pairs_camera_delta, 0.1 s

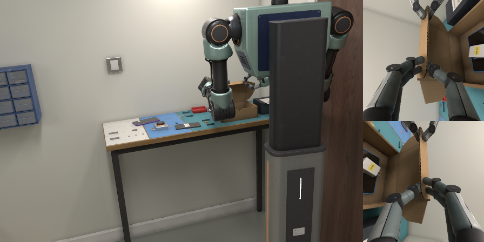R 370 -222 1957, -79 10 60, -15 -99 -4, 0, tips 0 -8 145, 12 6 146, -12 10 147. L 234 -202 1928, 45 -10 89, 15 99 3, 0, tips 0 9 145, 12 -6 146, -12 -10 147. Base. Camera 639, -8 -95 -32

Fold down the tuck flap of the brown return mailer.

R: position x=-1 y=+14 z=+13 rotation rx=+7.8 ry=-1.4 rz=+2.1 thumb thumb_x=+0 thumb_y=+10 thumb_z=-5 index index_x=+0 index_y=-6 index_z=-2 middle middle_x=+0 middle_y=-10 middle_z=-3 | L: position x=+0 y=+17 z=+13 rotation rx=+8.0 ry=-0.8 rz=+2.1 thumb thumb_x=+0 thumb_y=-8 thumb_z=-4 index index_x=+0 index_y=+4 index_z=-2 middle middle_x=+0 middle_y=+10 middle_z=-3 | base forward=+0 left=+0 turn_left=+0.0
